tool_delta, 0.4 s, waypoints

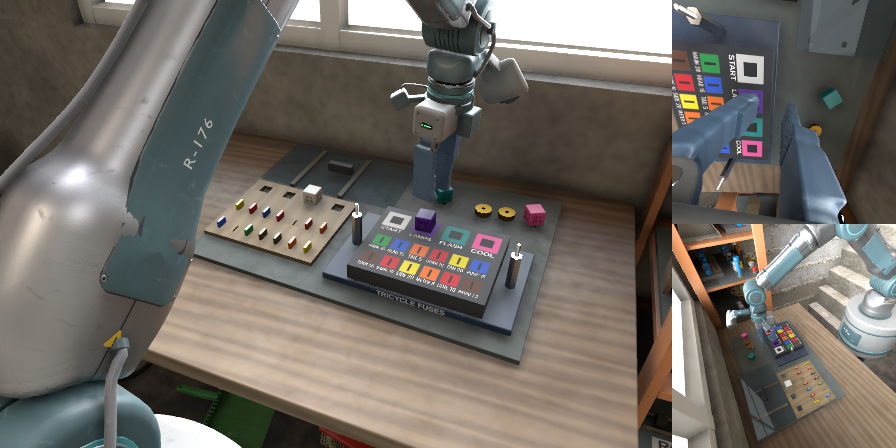R 145 457 708, -3 100 2, 61 0 79, 32. Base. Camera 559, -2 60 80, 100 4 0

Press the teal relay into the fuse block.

R518583516498497552500 B500500500
